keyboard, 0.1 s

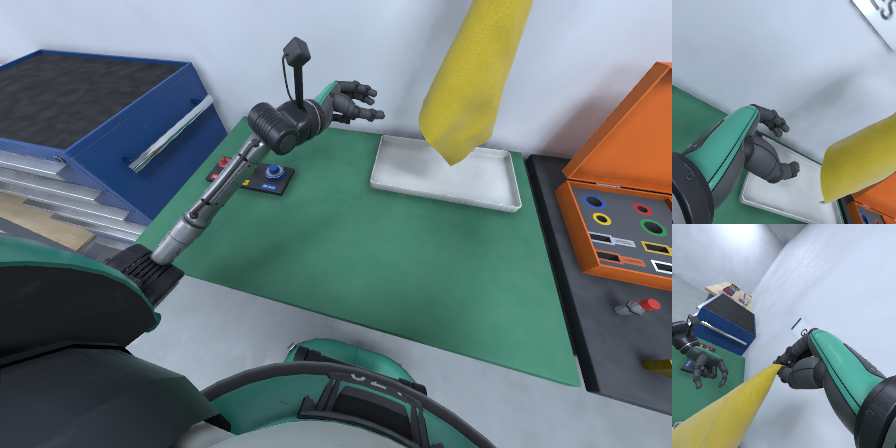R 235 -13 444, -50 82 28, -73 -57 39, 0, tips 15 47 123, 25 53 126, 5 37 120, -10 43 56, -22 42 51. L 66 247 450, 94 29 16, 16 0 -99, 51, tips 15 -14 124, 23 -80 126, 6 -79 125, -10 -40 66, -21 -39 60. Base. Head 16 49. Camera 468, -3 83 55, 100 4 0

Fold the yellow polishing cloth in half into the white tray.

-
